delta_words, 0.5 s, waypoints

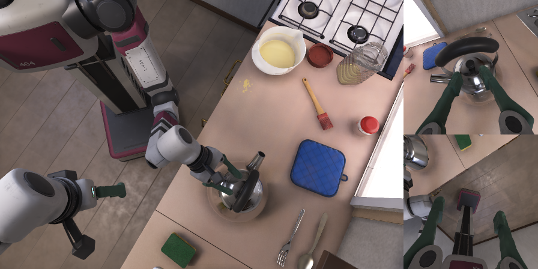R -219 528 -13, 0 100 0, -97 0 -26, 100. L 82 710 25, 67 62 -41, -52 0 -85, 35. Camera 1796, 0 98 22, 100 0 0

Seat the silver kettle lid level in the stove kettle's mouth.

R left 1 away 1 tipaway 0 L left 68 up 41 away 41 tipaway 0 open 35
